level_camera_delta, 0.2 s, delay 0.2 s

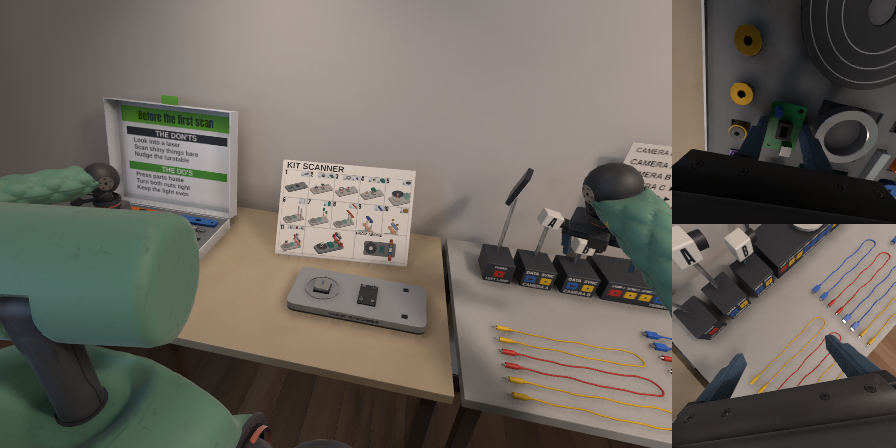R 595 424 646, 41 88 24, 71 -14 -69, 110. L -609 630 905, 0 100 0, 20 0 98, 43. Base. Camera 679, 3 50 86, 100 -6 0

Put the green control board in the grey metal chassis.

R500500500 L508473498500503500496 B500500500
